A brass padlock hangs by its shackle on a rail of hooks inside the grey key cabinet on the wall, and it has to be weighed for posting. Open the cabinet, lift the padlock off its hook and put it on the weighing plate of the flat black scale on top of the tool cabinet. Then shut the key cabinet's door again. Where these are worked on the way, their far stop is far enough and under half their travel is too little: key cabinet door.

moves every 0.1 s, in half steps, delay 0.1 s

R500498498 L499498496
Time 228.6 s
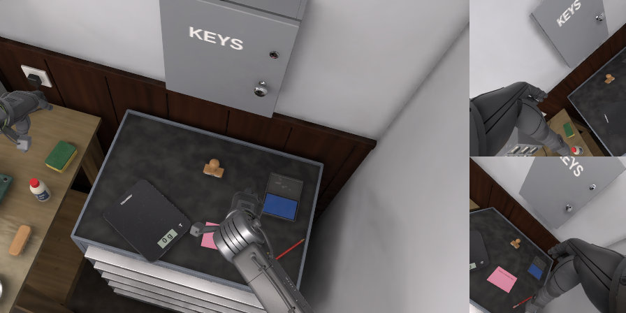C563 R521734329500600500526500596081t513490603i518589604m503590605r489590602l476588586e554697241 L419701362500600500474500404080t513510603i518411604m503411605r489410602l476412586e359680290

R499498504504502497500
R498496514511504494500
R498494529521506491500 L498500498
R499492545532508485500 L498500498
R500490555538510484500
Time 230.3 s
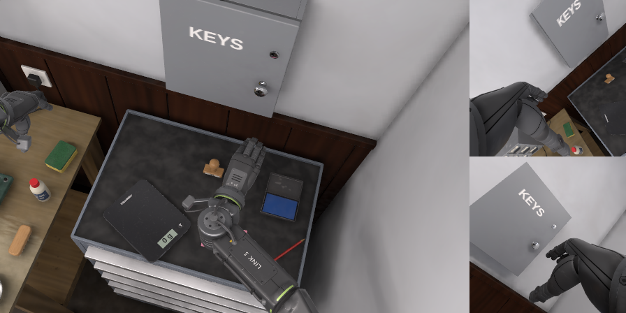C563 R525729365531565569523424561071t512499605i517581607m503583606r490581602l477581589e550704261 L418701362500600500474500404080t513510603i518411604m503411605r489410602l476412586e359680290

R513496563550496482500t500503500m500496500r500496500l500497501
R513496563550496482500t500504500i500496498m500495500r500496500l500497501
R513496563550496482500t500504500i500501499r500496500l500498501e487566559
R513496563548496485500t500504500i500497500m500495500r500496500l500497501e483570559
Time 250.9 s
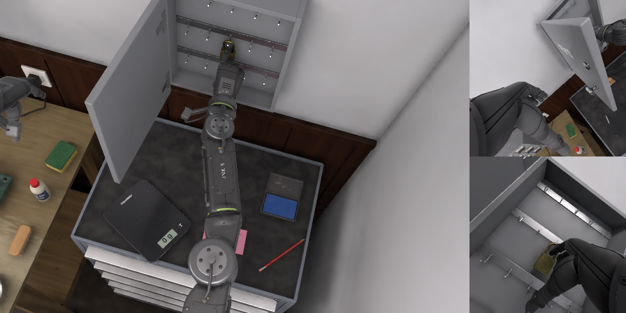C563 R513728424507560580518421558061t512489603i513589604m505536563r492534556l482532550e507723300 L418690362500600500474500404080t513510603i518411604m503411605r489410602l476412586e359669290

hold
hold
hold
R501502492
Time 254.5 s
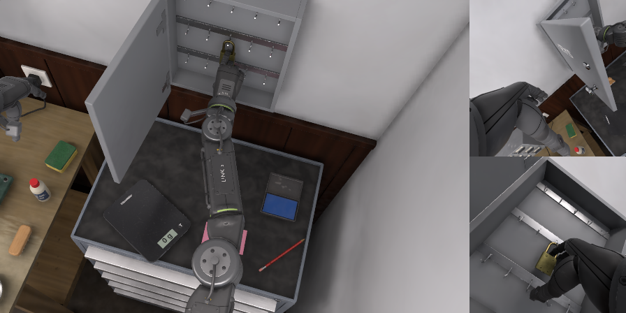C563 R513728423507559580518420558044t513504605i513584605m505536560r492534553l482533548e511723299 L418690362500600500474500404080t513510603i518411604m503411605r489410602l476412586e359669290

R500496486t500501500i500489502m500500498
R500494488i500489502m500500498r500501498
R500494488
Rt500502501i500489502l500500499
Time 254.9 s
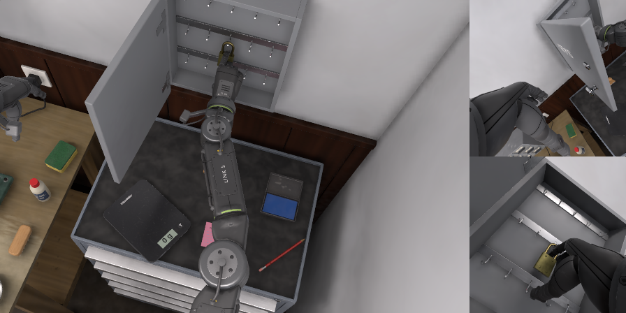C563 R512727422507560580518420558042t513505605i513582605m505537557r492535551l482534546e514722298 L418690363500600500474500404080t513510603i518411604m503411605r489410602l476412586e359669290

R500496490t500505500i500487501
Rt500506500i500486501m500500499r500500499
Rt500506500i500485501l500500499
Rt500505499i500484500m500501498r500500498
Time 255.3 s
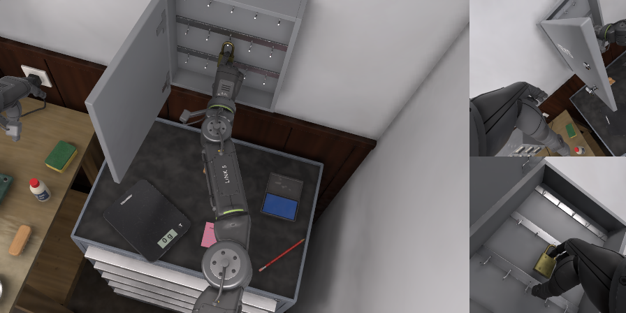C563 R512727421507560580518420558035t513510606i513579606m505537556r492535550l482534545e515721298 L418690362500600500474500404080t513510603i518411604m503411605r489410602l476412586e359669290

Rt501506499i501483500r500501498l500501499
Rt500506499i501481500m500501498l500501499
Rt500489499i500498500m500500505r500499503l500499502
Rl500499503
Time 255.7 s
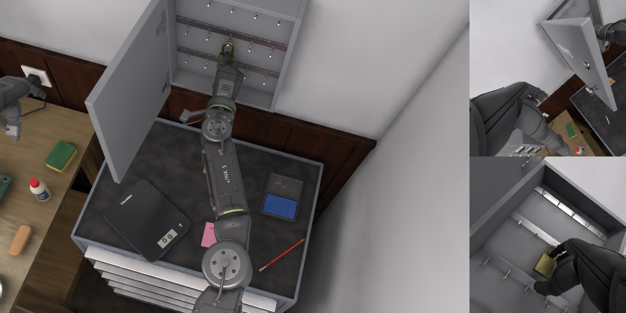C563 R512726421507560580518420558029t513516605i513578606m505538555r492536548l482535544e515721298 L418690362500600500474500404080t513510603i518411604m503411605r489410602l476412586e359669290

Ri500497500
Rm500499504r500500502
Rt500498500i500493500r500500502l500500501
R501500492502500500500i500492500l500500501
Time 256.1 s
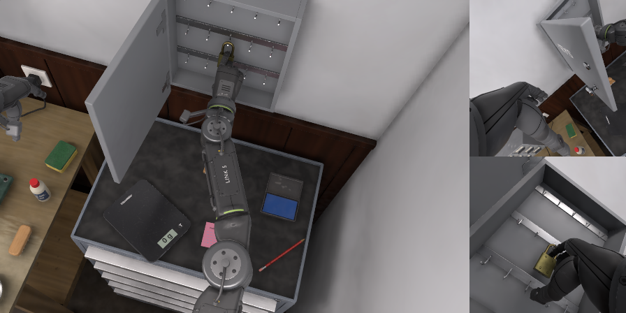C563 R512727421507560580518420558043t513503604i513581605m505536562r492534553l481534547e515721298 L418690363500600500474500404080t513510603i518411604m503411605r489410602l476412586e359669290

R501498492i500491500r500500503l501499503
R501498492504500499500t500503500i500493501
R501496492506500499500t500508500i500489501m500500499r500500501l501500501
R501494492508500499500t500512500i500486501m500500497r500500497l501500498
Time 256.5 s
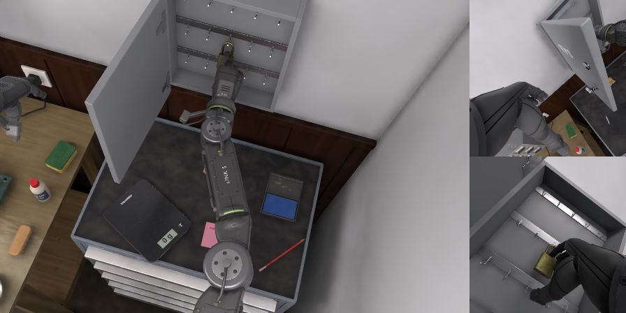C563 R512727421507559581518420557042t513504604i513580604m505536562r492534555l482533550e516721297 L418690363500600500474500404080t513510603i518411604m503411605r489410602l476412586e359669290

R500492490510500500500t501514500i501482501r500500497
R500492490510500500500m500500497
R499492490t500492500i500496500m500500502r500500502l500500502
R499494492506500499500r500500502l500500502
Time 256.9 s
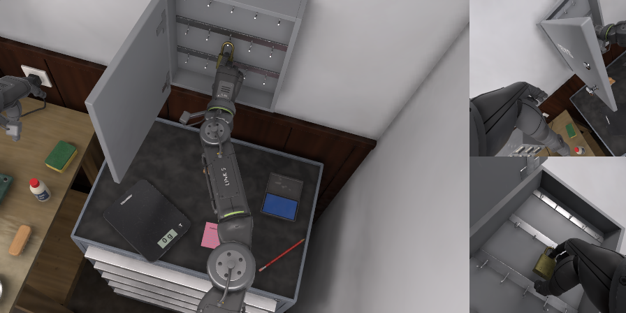C563 R512726421507555583518417553025t514518605i513575606m505536559r492534553l483533548e517723297 L418690363500600500474500404080t513510603i518411604m503411605r489410602l476412586e359669290

R501494492506500499500t499489500i499497500
R501494492r500500501l500500501
Ri500499500
Ri500501500
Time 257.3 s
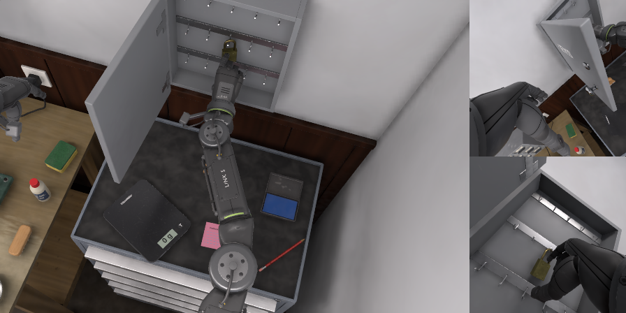C563 R512725421508553585517416551036t513506605i512572605m505536562r492534555l482533550e518724297 L418690362500600500474500404080t513510603i518411604m503411605r489410602l476412586e359669290

hold
hold
hold
hold
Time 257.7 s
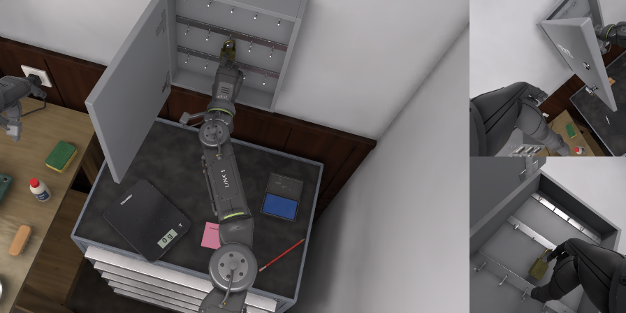C563 R512725421508552585517416551037t513505605i512573605m505536562r492534555l482533550e518724297 L418690363500600500474500404080t513510603i518411604m503411605r489410602l476412586e359669290

hold
hold
R501496492
hold
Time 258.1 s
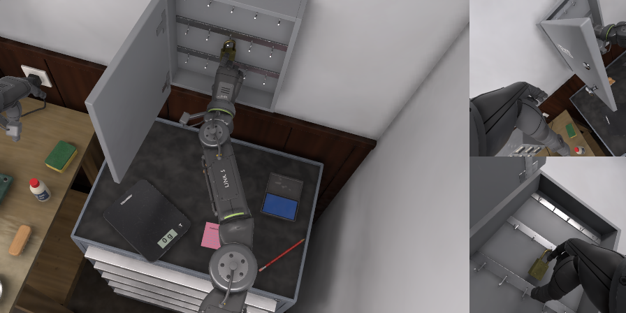C563 R512725421508552585517416551037t513505605i512573605m505536562r492534555l482533550e518724297 L418690362500600500474500404080t513510603i518411604m503411605r489410602l476412586e359669290

hold
hold
hold
R503500495498500500500t500497500i500503500
R503502495494500501500t500492500i500508500
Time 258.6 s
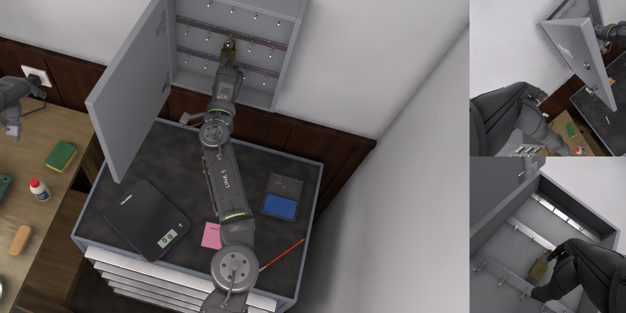C563 R512725420508552585517416551037t513505605i512573605m505536562r492534555l482533550e518724297 L418690362500600500474500404080t513510603i518411604m503411605r489410602l476412586e359669290

R503504493492500501500t500487499i500513499
R503504493492500501500t500487498i500513498
R503504493492500501500i501508498
R503502493494500501500
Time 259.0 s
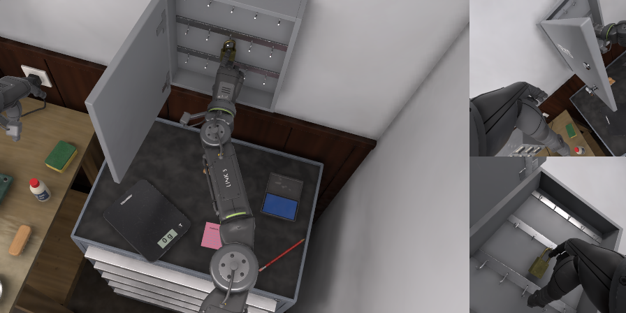C563 R513725420507555583518417554055t513494604i512586605m505536562r492534555l482533550e518723297 L418690363500600500474500404080t513510603i518411604m503411605r489410602l476412586e359669290

R501502494494500501500t500498500
R501502496
R500504500496500501500
R500504502496500501500
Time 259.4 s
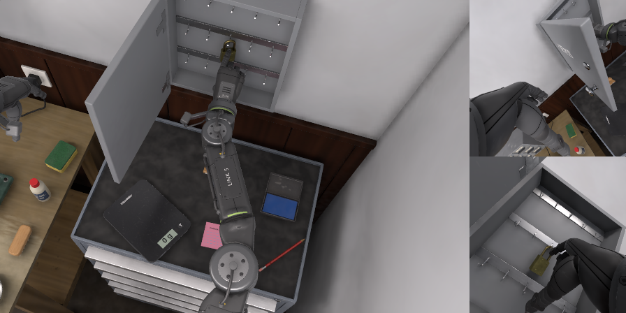C563 R513726420507558581518419556061t513489603i513589604m505536562r492534555l482533550e518722297 L418690362500600500474500404080t513510603i518411604m503411605r489410602l476412586e359669290

R499506504
R499506506
R501506508
R499506508
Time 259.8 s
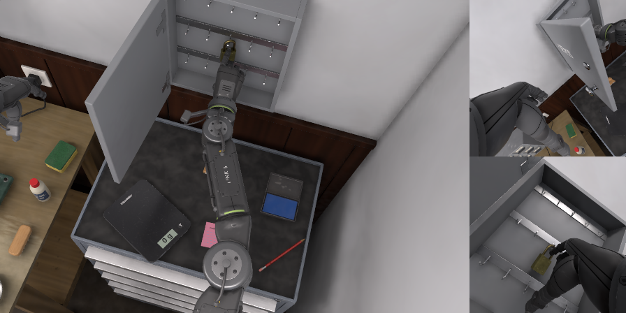C563 R513727422507560580518420558061t513489603i513589604m505536562r492534555l482533550e513722298 L418690362500600500474500404080t513510603i518411604m503411605r489410602l476412586e359669290

R501504506
R498500502
Re439512511
hold
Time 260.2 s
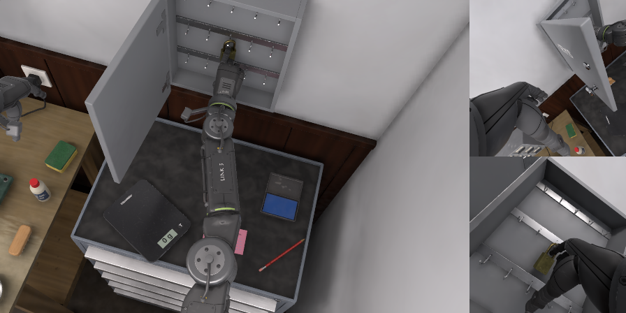C563 R513728424507560580518420558061t513489603i513589604m505536562r492534555l482533550e504724300 L418690363500600500474500404080t513510603i518411604m503411605r489410602l476412586e359669290

hold
hold
hold
hold
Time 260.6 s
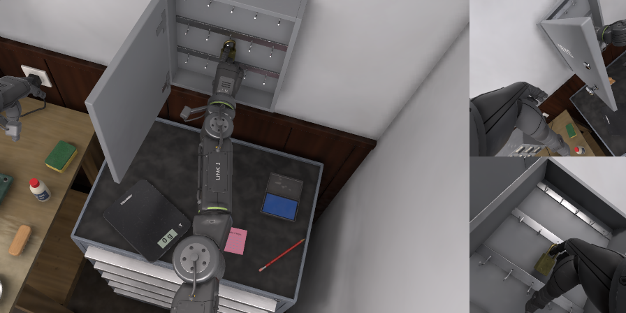C563 R512728424507560580518420558061t513489603i513589604m505536562r492534555l482533550e501724301 L418690362500600500474500404080t513510603i518411604m503411605r489410602l476412586e359669290

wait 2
R500502490
R500506490e508502499
R500508490e512502498
Re512502498
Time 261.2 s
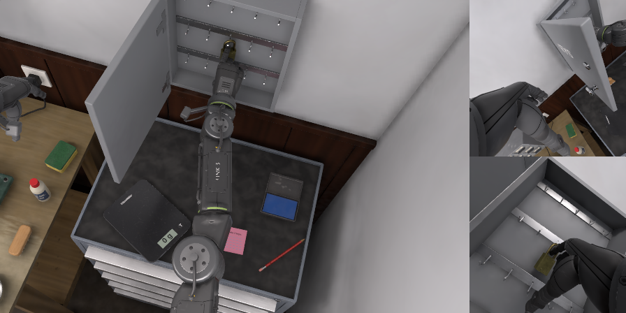C563 R512729424507560580518420558061t513489603i513589604m505536562r492534555l482533550e502724301 L418690362500600500474500404080t513510603i518411604m503411605r489410602l476412586e359669290

R502504490
hold
hold
Rt500503501i499493502
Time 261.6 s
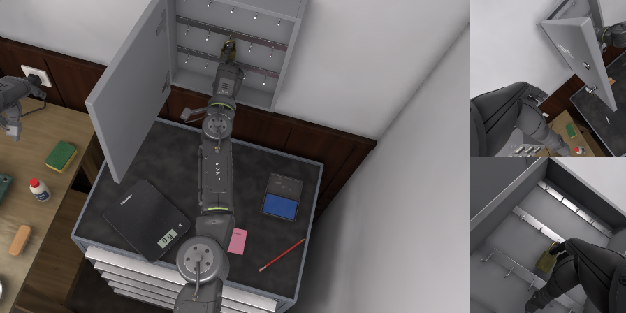C563 R513729424507560580518420558061t513489603i513589603m505536562r492534555l482533550e503724301 L418690362500600500474500404080t513510603i518411604m503411605r489410602l476412586e359669290

Rt500504501i499496502
Rt500502501i500493502
Rt500504501i500495502
Rt500504501i500493502
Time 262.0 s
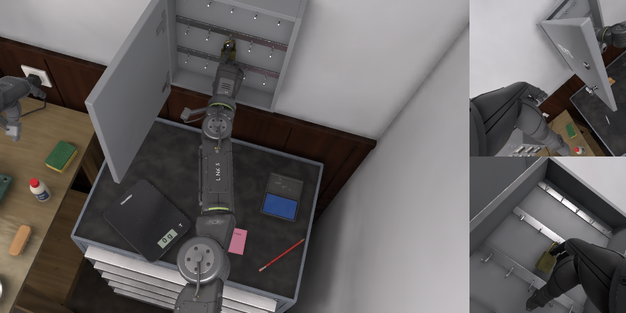C563 R513729424507559580518420558057t513492604i513588604m505536562r492534555l482533550e504724300 L418690362500600500474500404080t513510603i518411604m503411605r489410602l476412586e359669290

Rt500510502i500488503m500500499r500500499l500500499
Rm500500498r500500498l500500498
Rm500500497r500500497
Rl500500498
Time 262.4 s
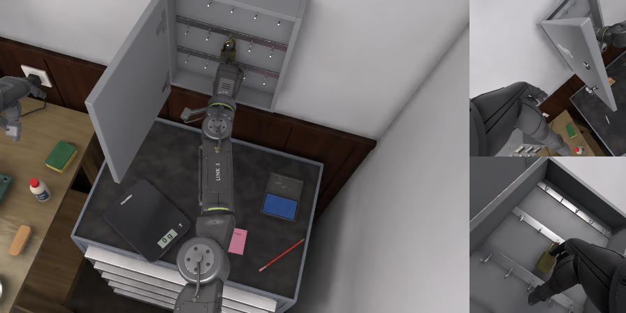C563 R513729424507559580518420557047t513502606i513586605m505536561r492534554l482533549e503724300 L418690362500600500474500404080t513510603i518411604m503411605r489410602l476412586e359669290

Rm500500498r500500498l500500498
Rm500501498r499501498l500501498
hold
hold
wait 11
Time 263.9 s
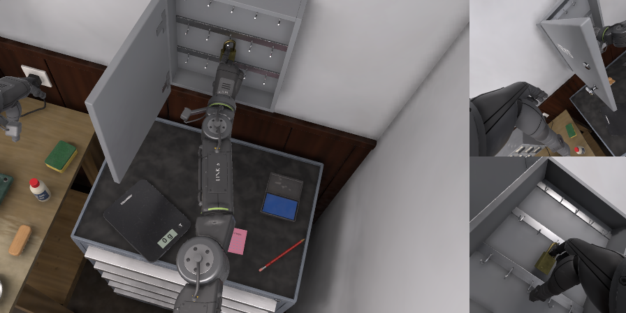C563 R513729424507559580518420557047t513502606i513586605m505537557r491535551l482534546e503724301 L418690362500600500474500404080t513510603i518411604m503411605r489410602l476412586e359669290

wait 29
R501502494500500500500
R501500494m500500499
R501500494502500500500e490504501
Rr500500499l500500499e502502500
R501500492502500500500
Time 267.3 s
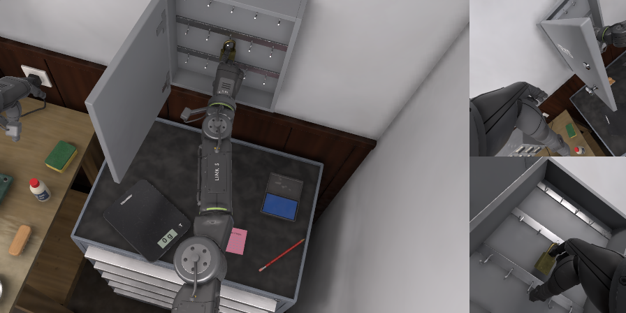C563 R513728424507559581518420557046t513502606i513584605m505537557r491535551l482534546e502725301 L418690362500600500474500404080t513510603i518411604m503411605r489410602l476412586e359669290

R500498490502500502500
R500498488504500501500
R500496486l501500500
R500496486504500499500
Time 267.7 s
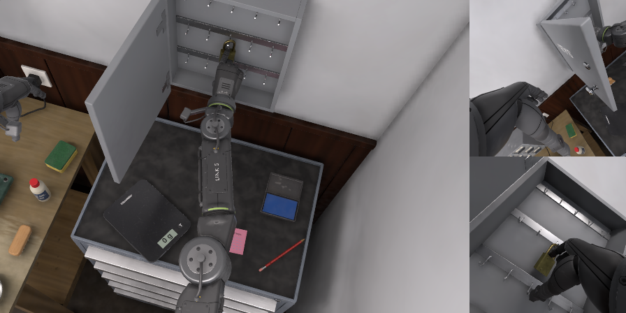C563 R513728424507558581518419556045t513502606i513583606m505537556r491535550l482534545e505724300 L418690362500600500474500404080t513510603i518411604m503411605r489410602l476412586e359669290

R500494486504500499500
R500492486i500493501
R498490486504500499500t500501500i500493501
Rt500502500i500493501m500500499
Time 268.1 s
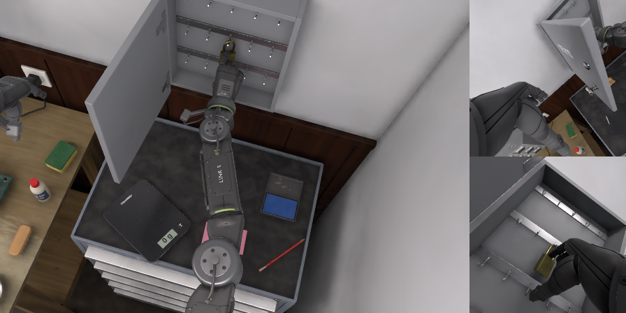C563 R512727423507556583518418554044t513502606i513580606m505537556r491535550l482534545e511723299 L418690363500600500474500404080t513510603i518411604m503411605r489410602l476412586e359669290

R498492488504500499500t500503501i500493501r500501499l500500499
R500492490t500504500i500492500m500500498l500501499
R500492490504500499500t500505500i500492500r500501498l500501499
R500492490t500505500i500492500l500501499
